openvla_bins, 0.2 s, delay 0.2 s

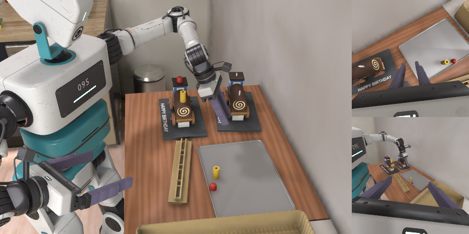R -159 121 856, 64 -15 76, 75 36 -56, 128. L 176 3 1311, 43 78 46, -27 59 -76, 34. Base. Camera 929, -2 -80 -60

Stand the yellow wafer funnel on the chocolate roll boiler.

128 128 128 128 128 128 255 119 154 109 127 131 136 68 128 128 128
